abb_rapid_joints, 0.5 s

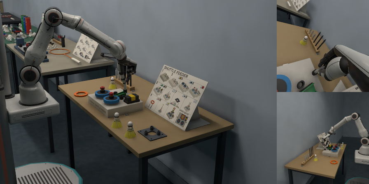R joints 18 20 105 39 49 -104, 657 -58 148, 5 3 -100, 80 60 5, 5, tips 21 53 177, 33 79 178, 8 79 178, -14 61 80, -31 59 72. Torso joints 444. Base. Camera -409 -1990 875, 49 80 -35, 86 -52 0
MoveAbsJ [18.4,19.8,104.9,38.8,49.3,-104.1], vmax, fine, tool0;
g_MoveTo 5.0;
Set_thumb [21.0,52.5,176.9];
Set_index [33.5,78.6,178.2];
Set_middle [8.5,79.0,178.3];
Set_ring [-14.2,61.1,79.6];
Set_little [-31.4,59.3,72.4];
Set_torso [444.2];
Set_base [0.0,0.0,0.0];

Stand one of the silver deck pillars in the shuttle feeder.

MoveAbsJ [18.4,19.7,104.9,38.5,49.3,-104.0], vmax, fine, tool0;
g_MoveTo 7.4;
Set_thumb [21.1,51.5,176.9];
Set_index [33.6,80.5,178.5];
Set_middle [8.5,80.6,178.5];
Set_ring [-14.3,61.4,79.2];
Set_little [-30.9,59.2,72.4];
Set_base [0.0,0.1,0.0];
